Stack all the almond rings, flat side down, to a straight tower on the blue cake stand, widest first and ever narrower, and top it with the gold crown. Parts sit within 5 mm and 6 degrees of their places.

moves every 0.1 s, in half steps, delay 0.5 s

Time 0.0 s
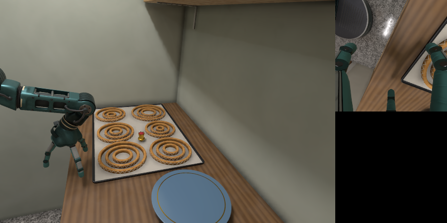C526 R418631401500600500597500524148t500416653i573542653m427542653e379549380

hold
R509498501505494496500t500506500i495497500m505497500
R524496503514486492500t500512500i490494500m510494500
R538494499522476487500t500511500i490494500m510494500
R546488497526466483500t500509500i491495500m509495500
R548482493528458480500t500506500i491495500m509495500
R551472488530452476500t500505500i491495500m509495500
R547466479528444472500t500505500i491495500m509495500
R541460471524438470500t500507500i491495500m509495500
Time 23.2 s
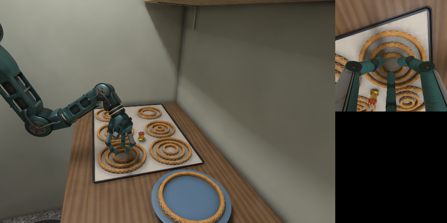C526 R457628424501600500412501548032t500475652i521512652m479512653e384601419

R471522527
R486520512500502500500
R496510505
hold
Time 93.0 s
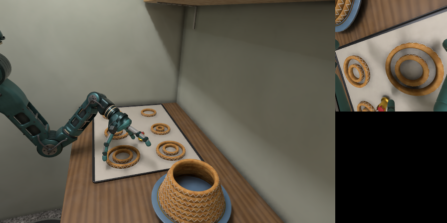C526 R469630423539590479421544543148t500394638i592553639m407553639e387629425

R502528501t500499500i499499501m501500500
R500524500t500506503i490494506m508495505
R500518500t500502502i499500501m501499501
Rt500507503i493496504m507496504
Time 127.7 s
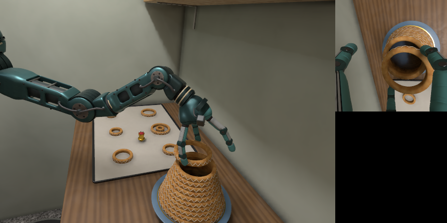C526 R534589370533593484416537540138t500417652i564537654m435538654e440567397

hold
hold
R499500502
hold
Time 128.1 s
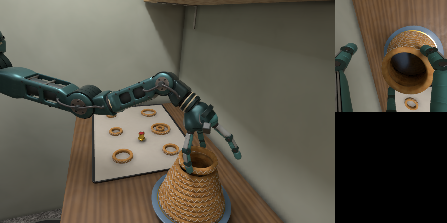C526 R535591368534593483417538541138t500417652i564537654m435538654e440566397

hold
R499498502
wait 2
R498508499
R498514499
R498516499
R498512499
R498508499502500501500
hold
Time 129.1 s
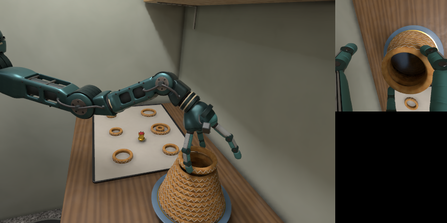C526 R535591368534593483417538541138t500417652i564537654m435538654e440567397

R500498500
hold
Ri489493502m511493502
R499500502i496498501m504498501
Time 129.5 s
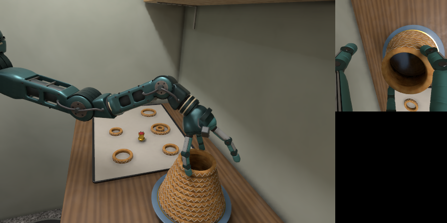C526 R535594368534593483417537541138t500417652i564537654m435538654e439569397

Ri501500500m499500500
Rt500498500i501501500m499501500
Rt500497500i501501501m499501501
Rt500497500i501501501m499501501
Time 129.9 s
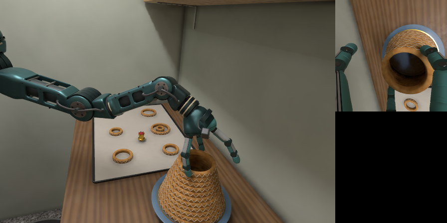C526 R535594368533593484417537541138t500417652i564537654m435538654e440569396

R500496500
R499480502t500501500i502501499m499501499
R498464506t500502500i504502498m498501498
R492456529t500502500m497502498
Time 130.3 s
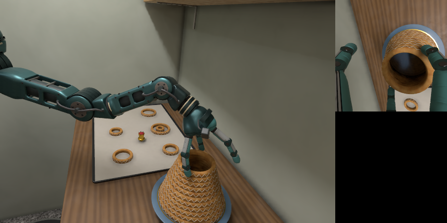C526 R535594368533593484417537541143t500415652i566538654m433539654e440569397

R487460557500498500500i503502498
R482474586500496500500t500501500i502501499m498501499
R477490603500496500500
R474504608500496500500m499501500
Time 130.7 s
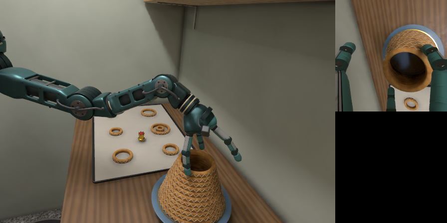C526 R535591368533593484417537541145t500415652i568539654m432539654e440567397

R474512610500496500500
R475520607500494500500
R475526607499494502500
R476532605499494502500
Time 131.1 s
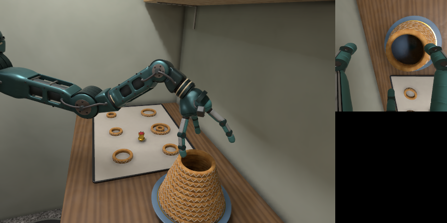C526 R531585384534593485416538539148t500417652i571541653m429541653e440572405

R476536605
R477540601502494501500
R477542603502494501500
R476544600500494500500
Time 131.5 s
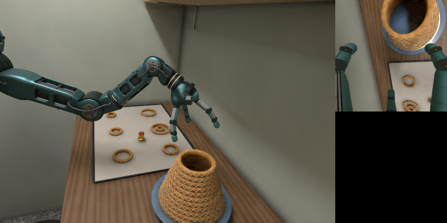C526 R526588404535592485415538536148t500417652i571541653m428542653e438579415

R476546600500494500500
R476548598500494500500
R478548599500494500500
R478548599500494500500
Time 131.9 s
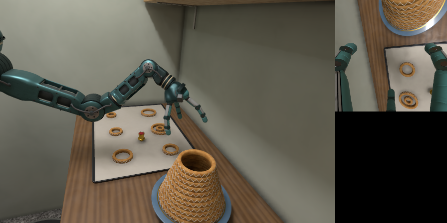C526 R522595425535593487413538533148t500417652i571541653m428542653e434586427

R476548598500494500500
R476550598500494500500
R476548598502494501500
R477548597502494501500
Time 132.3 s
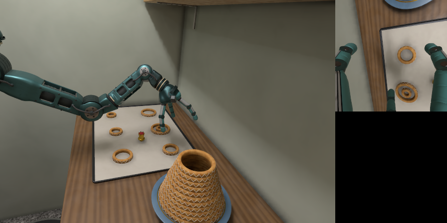C526 R516606449536593488412538529148t500417652i571541653m428542653e427593440

R479546593500494500500
R481542581
R486538566500496500500
R491532542
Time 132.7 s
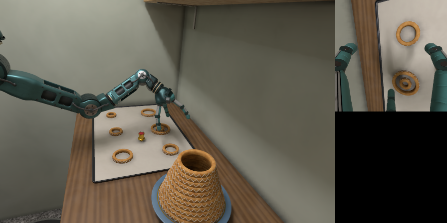C526 R512615467536593490411538526148t500417652i571541653m428542653e422594447

R495528522
R497516507
R499506502
hold
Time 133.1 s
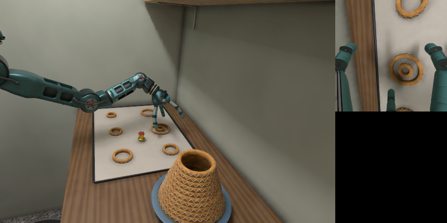C526 R507626487536593491410538522148t500417652i571541653m428542653e418591457

hold
hold
hold
hold
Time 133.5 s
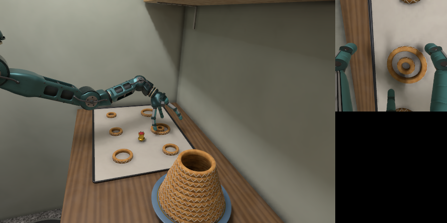C526 R507630489536593491410537522148t500417652i571541653m428542653e418590459

R501500498
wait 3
R503512499t500506500i496498500m504498500
R503522499
R503530499i496498500m504498500
R503530499t500502501i497498501m503498501
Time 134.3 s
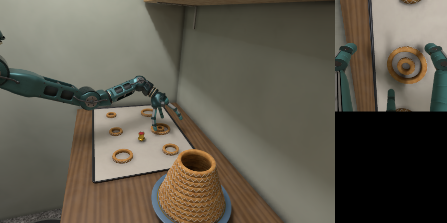C526 R507629489536593491410537522148t500417652i571541653m428542653e418590458

R503526499t500510502i486492503m513492503
R500518500t500500501i497498501m503498501
Rt500509502i487492502m513492502
R500504500t500495498i508504497m493504497
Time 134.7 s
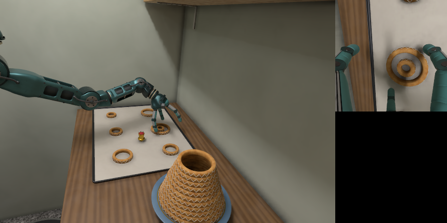C526 R507633489536593491410537522139t500423652i567539653m432539653e418590458

R500502500t500496498i509505497m492504497
R500502500i510506497m491505497
Ri504502499m496502499
Ri499500500m501500500
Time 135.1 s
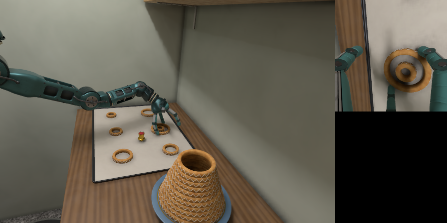C526 R508637489536593491410538522126t500427654i560535655m439535655e418590458

Ri489493502m511493502
Ri485492503m515492503
Ri485492503m515492503
Ri485492502m515492502
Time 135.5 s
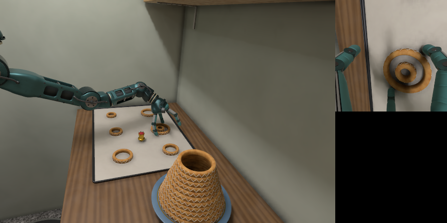C526 R508638489536593491410537522140t500423652i568539652m432539652e418590458

hold
Ri486492501m514492501
hold
hold
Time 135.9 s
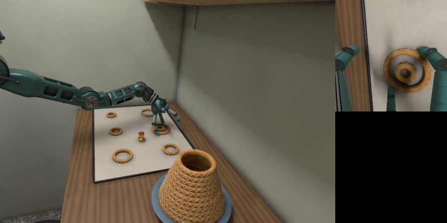C526 R507637489536593491410537522126t500423652i559534654m441534654e418590458

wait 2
R500480500
R501458498
R503436488
R505428472
R513430443500504500500
R520440415500506500500
R523448399500506500500
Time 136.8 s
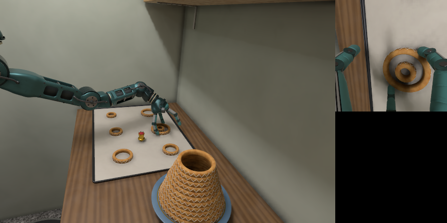C526 R508635489536593491410537522126t500423652i559534654m441534654e418590458

R523450397500506500500
R523450397499506502500
R523450399499506502500
R523450399500506500500
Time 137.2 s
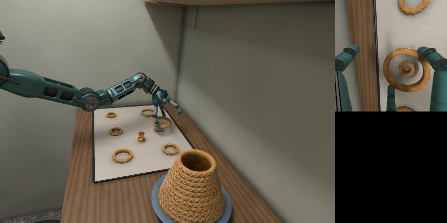C526 R509621481537593491410538523126t500423652i559534654m441534654e420592453

R523452399500506500500
R523452399500506500500
R523452399500506500500
R523454399498506499500
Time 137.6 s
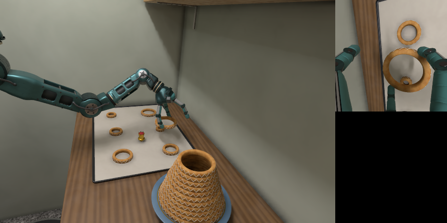C526 R514612462536593490411537527126t500423652i559534654m441534654e424593446

R523454397498506499500
R524458395500506500500
R524460395500506500500
R522464394500506500500
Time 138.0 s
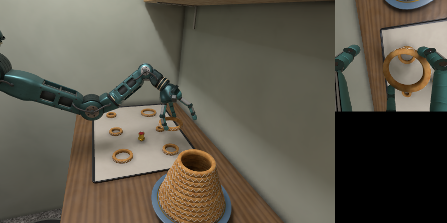C526 R518602441535593488412537530126t500423652i559534654m441534654e429590436

R523466393500506500500
R524472391500506500500
R524480391500506500500
R526490392
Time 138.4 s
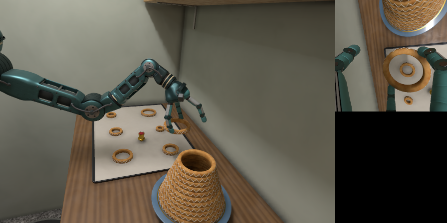C526 R524592417535593486414537534126t500423652i559534654m441534654e436582422

R524498395499504497500
R519504406499504497500
R517508423
R513512449500502500500
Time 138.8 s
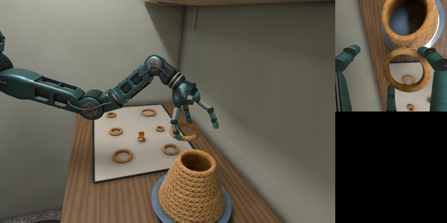C526 R529586394534593485415537538126t500423652i559534654m441534654e440574409

R507518473
R502514490
hold
hold
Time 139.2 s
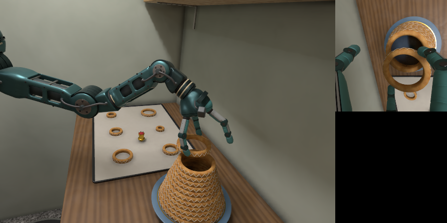C526 R534586374534593484416537540126t500423652i559534654m441534654e440566398

hold
hold
hold
R499500502
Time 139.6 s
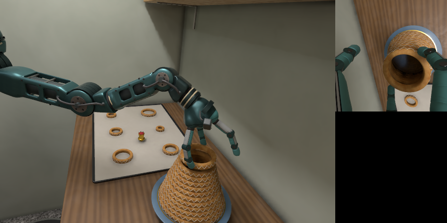C526 R535588368533593484416537541126t500423652i559534654m441534654e440565396

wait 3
R497506501
R497512501
R497514501
R500508500
R500504500
R498502499
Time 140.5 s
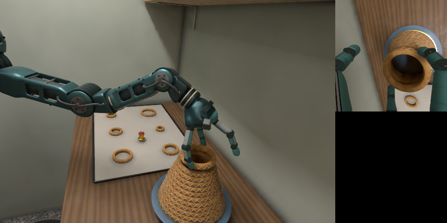C526 R535588368533593484417537541126t500423652i559534654m441534654e440565397

hold
hold
Ri490494501m510494501
Ri497498501m503498501
